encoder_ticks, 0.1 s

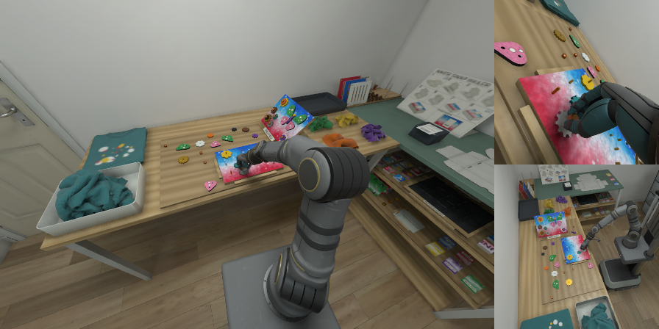R joints 33 18 32 115 33 17 -58, 521 31 56, 4 2 -100, 91 41 5, 7, tips 13 29 104, 18 48 105, 2 49 105. Torso joints 449. Base. Camera 17 139 622, 67 -17 -72, -25 -97 0
2427,2253,2411,3352,2419,2244,1382,7,13,29,104,18,48,105,2,49,105,449,0,0,2048

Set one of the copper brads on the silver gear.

2433,2264,2416,3356,2424,2232,1372,0,14,41,100,17,42,103,3,45,103,449,0,0,2048
